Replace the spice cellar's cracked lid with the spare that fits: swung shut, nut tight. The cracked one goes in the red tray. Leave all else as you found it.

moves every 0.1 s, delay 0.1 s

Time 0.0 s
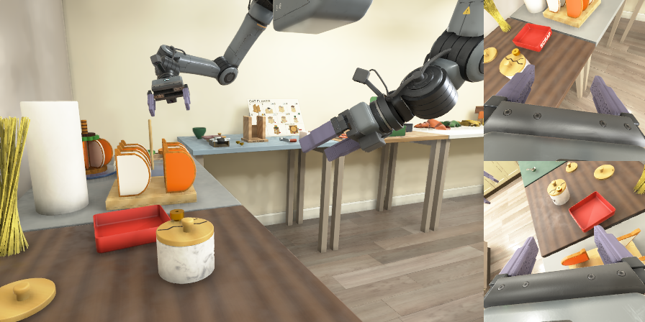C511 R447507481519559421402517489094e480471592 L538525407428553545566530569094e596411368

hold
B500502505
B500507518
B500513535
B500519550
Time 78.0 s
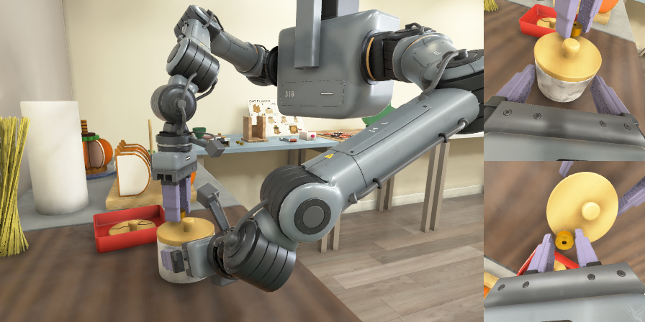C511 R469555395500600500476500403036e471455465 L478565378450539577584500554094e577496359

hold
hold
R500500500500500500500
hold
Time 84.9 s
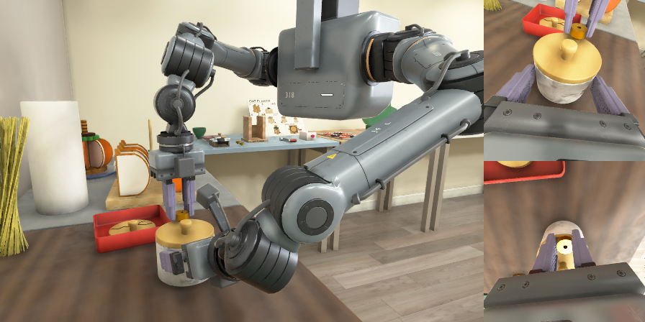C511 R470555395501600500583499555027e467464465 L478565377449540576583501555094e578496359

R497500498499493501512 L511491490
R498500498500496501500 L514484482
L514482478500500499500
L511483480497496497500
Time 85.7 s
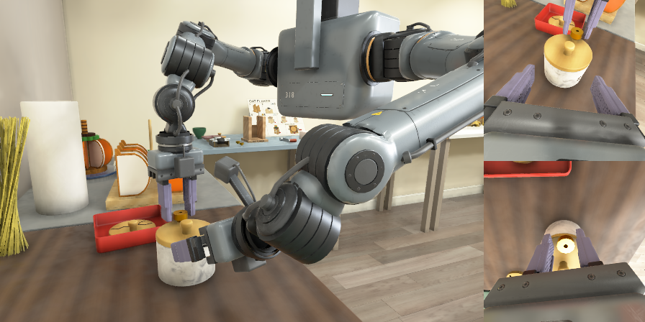C511 R469555394500600500580500560039e468464465 L486554366445548568577500563094e590487355

R500483501 L504485491493489494500
R498478503498499501500e492481510 L502489493495492495500
R497476507495499502500e485474518 L501493496497495497500
R495477513491500504500 L500497499499497498500
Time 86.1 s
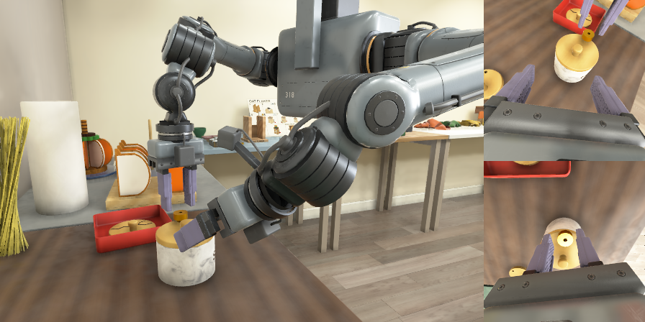C511 R469549395499600499579501561039e466459467 L487548362440560553566500575094e598481354

R495481518488500505540
R495483519486500505540
R496485517487500505540
R497488513490500504540
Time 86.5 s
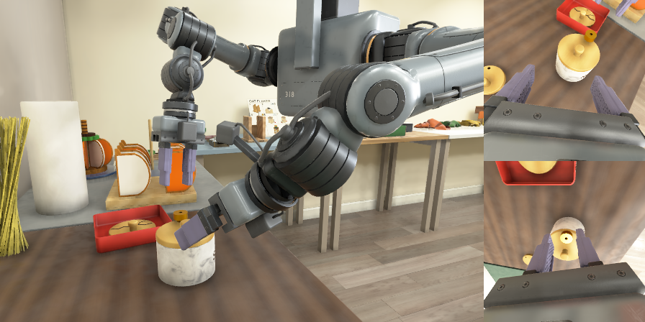C511 R467540402492598482579517559039e454451483 L487547362440562550564500577094e599480354

R498492508494500502540
R499496504497500501540
R500499501499500500533
hold
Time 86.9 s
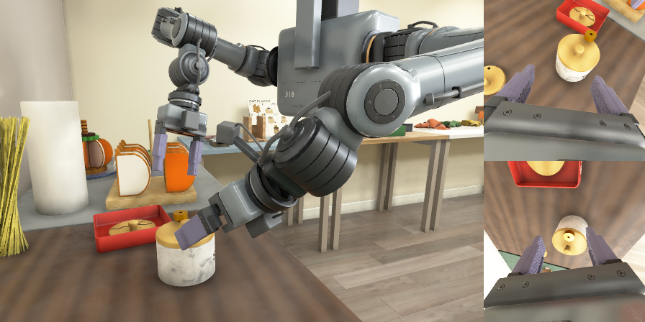C511 R466536406488595471578527557076e448449492 L487547362440562550564500577094e599480354

hold
hold
hold
hold
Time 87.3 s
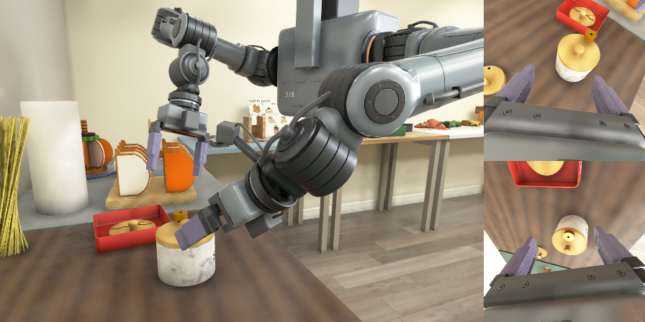C511 R466536406489595471578527557094e448449492 L487547362440562550564500577094e599480354

hold
hold
hold
hold
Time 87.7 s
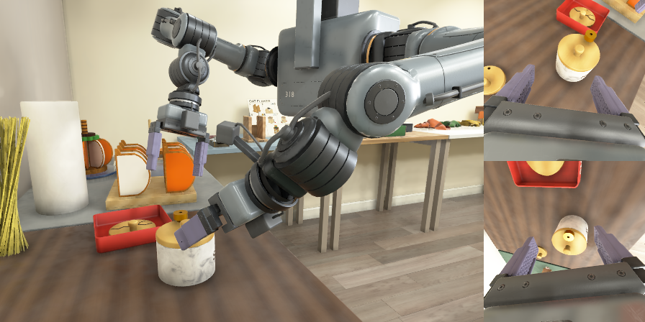C511 R466536406489595471578527557094e448449492 L487547362440562550564500577094e599480354

hold
hold
hold
hold
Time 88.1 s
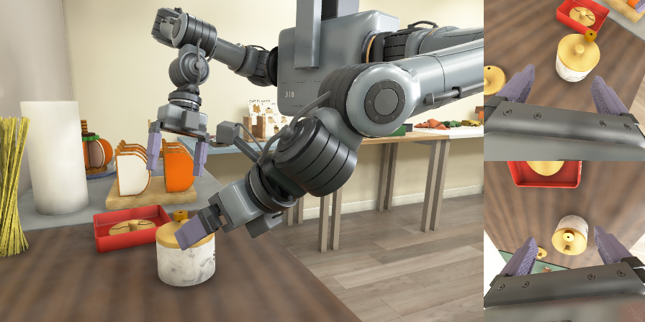C511 R466536406489595471578527557094e448449492 L487547362440562550564500577094e599480354

done
